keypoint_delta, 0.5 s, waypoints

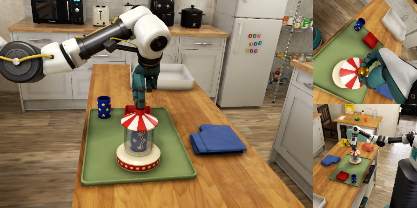R -28 328 729, 4 99 -17, -19 17 97, 20, tips 16 30 123, 24 64 125, 7 66 125, -10 41 57, -22 41 51. Base. Camera 535, 2 41 91, 100 -6 0

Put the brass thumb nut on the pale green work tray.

R501494502496502516502497486t498512496i500498500m500495498r500500500l500501499 B500500500
